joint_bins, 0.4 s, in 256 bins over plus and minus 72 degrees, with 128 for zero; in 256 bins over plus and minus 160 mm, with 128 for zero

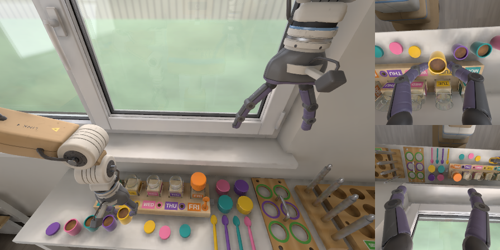R joints 147 8 -119 83 -84 56 63, 375 -164 446, 0 0 -100, 0 100 0, 126, tips 0 -74 146, 0 74 147. L joints 99 31 -119 119 -64 -6 85, 318 229 104, 0 0 -100, 1 100 0, 37, tips 0 27 146, 0 -27 147. Torso joints 522. Base. Camera 106 5 644, 79 4 -61, 5 -100 0

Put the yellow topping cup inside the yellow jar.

128 128 128 128 128 128 128 255 128 128 128 128 128 128 141 126 133 107 119 151 111 45 128 128 128 128 128 128 128 128 128 128
